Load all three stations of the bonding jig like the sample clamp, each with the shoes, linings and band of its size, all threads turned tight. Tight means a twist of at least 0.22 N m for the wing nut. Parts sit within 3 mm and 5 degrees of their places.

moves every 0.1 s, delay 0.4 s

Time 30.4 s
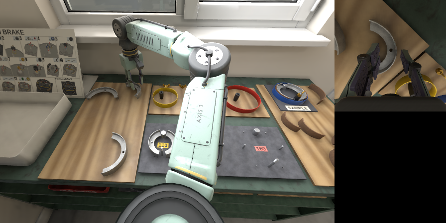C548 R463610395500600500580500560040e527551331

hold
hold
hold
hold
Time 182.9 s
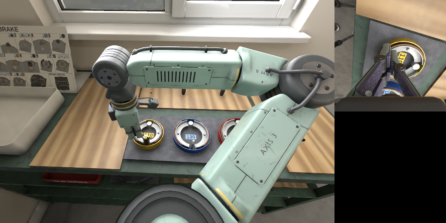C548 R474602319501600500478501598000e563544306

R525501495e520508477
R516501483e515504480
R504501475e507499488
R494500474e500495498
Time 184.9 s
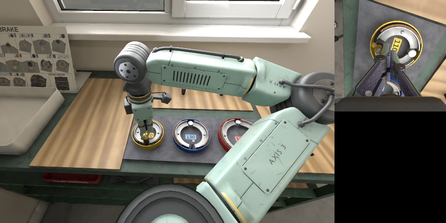C548 R486602324500600500478500598000e572551298

R485500478e493493508
R479500484e488498519
R476500493
R475500500
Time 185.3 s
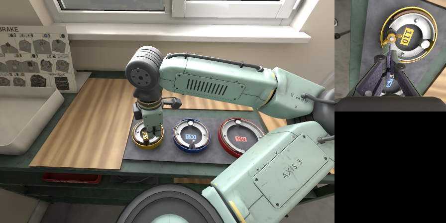C548 R489603317500600500478500598000e576552293

R476500508
R480501516
R488501522
R498500524
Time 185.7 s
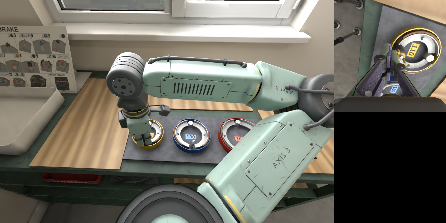C548 R481603312501600500478500597000e571550299

R513499519e510506492
R524499511e520506481
R520494505
R510489501501499500535
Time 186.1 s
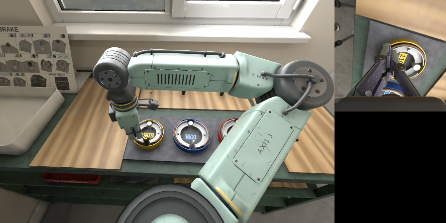C548 R474603319501600499478501598000e563548308

R502490494
R502493489500500500500
R503497487
R503499488
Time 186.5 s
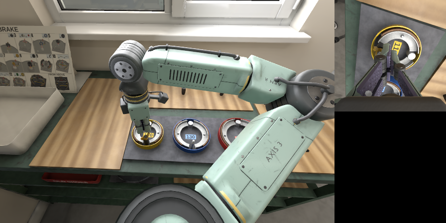C548 R481600323500600500477500597000e568550302

R502500492
hold
hold
hold
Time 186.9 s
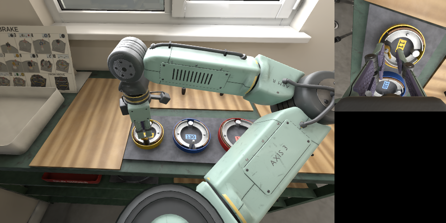C548 R482598319500600500477500597027e570549301

R500506501
R500512502
R500514501
R500512500500500500465e501502500
R499508500
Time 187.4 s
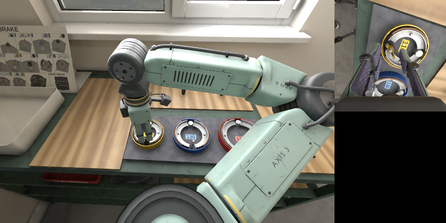C548 R482598317500600500477500597035e570550300

R500503500
hold
hold
hold
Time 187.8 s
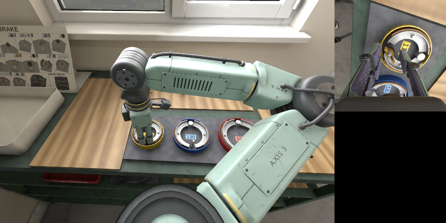C548 R482603318500600500477500597035e571552300

hold
hold
R500500500500504500500
R500500501500522500500
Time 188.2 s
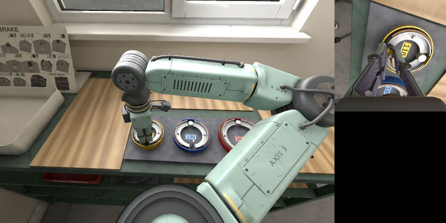C548 R482604318500600500477500597014e571552300

R500500501500542500500e499478489
R500500501500553500500e499484492
R500500500500556500500e499492496
R500500500500556500500e500498499
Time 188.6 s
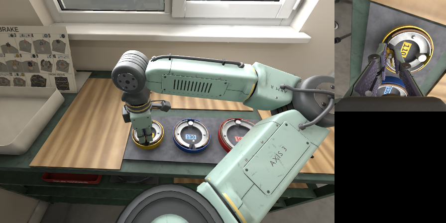C548 R482604318500600500479500598013e571551300

R500500500500555500500e500500500
R500500500500555500500e500502501
R500500500500553500500e500504502
R500500500500546500500
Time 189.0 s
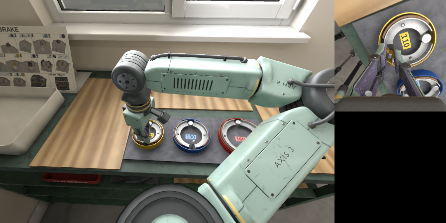C548 R482604318500600500555500584013e570545297

R500500500500537500500e499499500
R500500500500532500500e500503502
R500500500500531500500
R499500500500532500500e500499500
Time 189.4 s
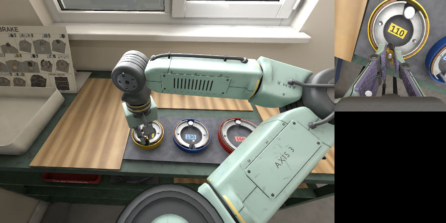C548 R482604318500600500596500530013e571546298

R500500501500530500500e501504501
R500500500500490500500e501499499
hold
hold
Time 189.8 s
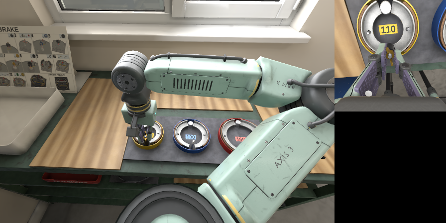C548 R482605317500600500597500474014e570545298

hold
hold
R500500500500499501517
hold
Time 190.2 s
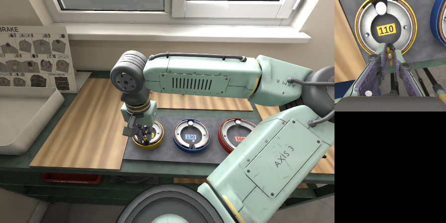C548 R482605318501600500597499477014e570545297

hold
R500498500499500500500
R500488500
R500478501500500500505
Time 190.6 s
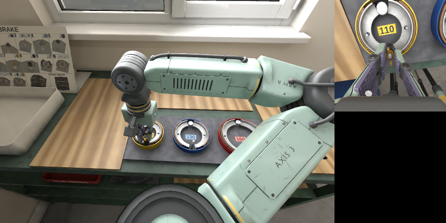C548 R482605317500600500597500478020e571545297

R503480506
R508487514500499500500
R516494529500498500500
R523498543500497500500e505510499
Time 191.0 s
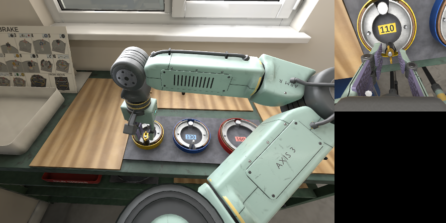C548 R482600318500600500597500478034e570544297

R527500552500496500500e504511501
R529501555500496500500e502512504
R529501555500496500500e499511507
R530501556501496499500e497510510
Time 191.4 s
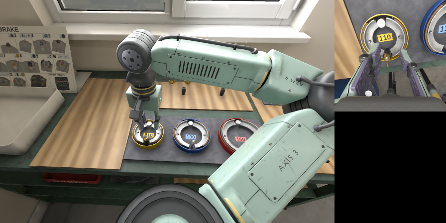C548 R488596329499600500598501480036e572547296

R529500556501496499500e495509512
R529500556501495499500e492506514
R529501555501496500500e490505515
R529501554502496500500e487504517
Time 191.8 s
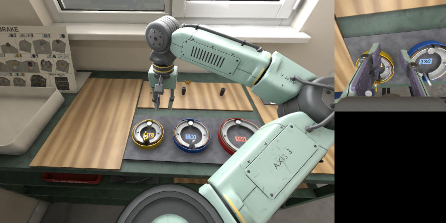C548 R501596352499600499599501486036e572551299

R527505552502496499500e485505519
R523509545501496499500e486507517
R515516529e492508511
R508522515
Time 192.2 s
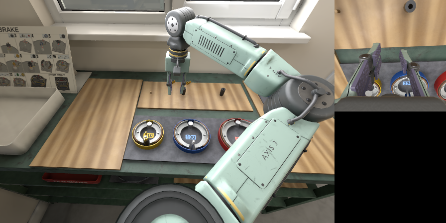C548 R512597372499600498600501491036e569554304

R502516506
hold
hold
hold
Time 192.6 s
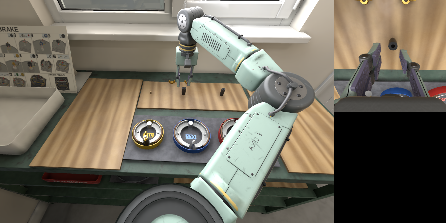C548 R521603388499600499600501496036e564558311

R502508499
R504515499501500500464
R503513499
R501504500500500500500
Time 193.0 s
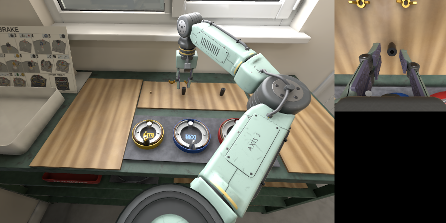C548 R521604389500600499600500496036e564559311

hold
hold
hold
hold
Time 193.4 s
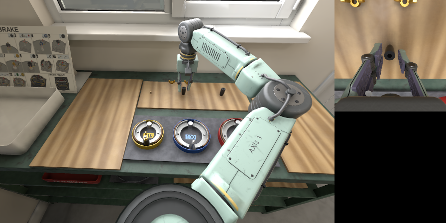C548 R522609388500600500600500496022e565561310

hold
R500499500
R500493500
R500484500
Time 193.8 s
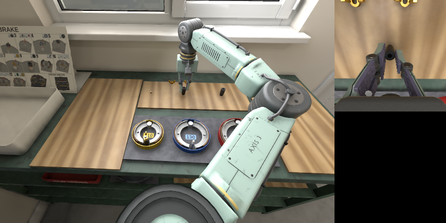C548 R522609388500600500600500496018e565561310

R500472500
R500462498500499500500e494480500
R500460489500493500500e499478493
R501464477500486500500
R502477459500476500500e520487472
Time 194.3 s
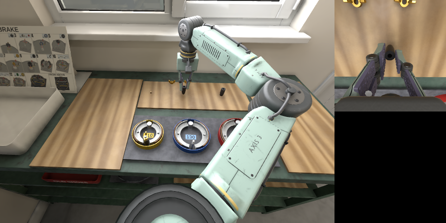C548 R522606388499600500600501496018e565560310

R502490445500467500500e527487461
R502498437499462500500e530496457
R502500437498462500500e527504460
R502501435499461500500e524499455
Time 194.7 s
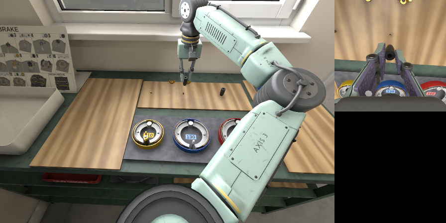C548 R522590384500600500600500506018e565552307

R502500435499461500500e522499453
R502500435499462501500e517496451
R501501437498462501500e516501452
R501502437498462500500e513501451
